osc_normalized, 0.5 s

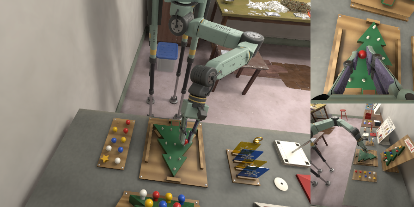R 820 -51 839, 52 -19 -83, -7 -98 18, 20. Camera 1128 -213 1392, -66 7 -74, 6 100 4

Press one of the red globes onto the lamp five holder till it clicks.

[-0.001, 0.010, -0.096, 0.000, 0.000, 0.000, 0.99]
